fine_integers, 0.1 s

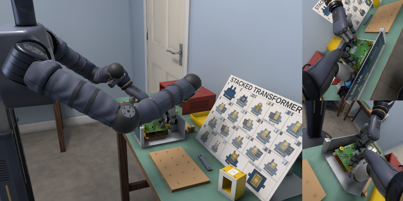R 543 -107 891, 0 0 -100, -54 84 0, 19, tips 14 29 124, 24 63 125, 6 62 124, -10 41 60, -22 41 54. L 451 7 893, 0 -1 -100, -89 45 -1, 20, tips 14 -29 124, 24 -64 125, 6 -64 125, -10 -40 66, -21 -38 59. Base. Camera 244 -1076 1397, 22 90 -37, 97 -24 -2
54330,-10712,89137,-8910,30105,5,1858,1386,2934,12395,2359,6336,12511,634,6247,12423,-973,4082,6023,-2213,4082,5436,45081,739,89256,16414,-26737,135,1985,1434,-2918,12395,2358,-6370,12535,632,-6436,12512,-983,-4045,6610,-2142,-3833,5912,0,0,0

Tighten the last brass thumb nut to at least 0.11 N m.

54295,-10697,89148,-8941,30101,-52,1779,1377,2981,12386,2357,6345,12510,635,6273,12433,-973,4084,6063,-2174,4086,5522,44995,758,89241,16498,-26743,-40,2015,1447,-2917,12395,2361,-6417,12548,581,-6445,12502,-987,-4044,6555,-2134,-3929,5991,-1,-1,2
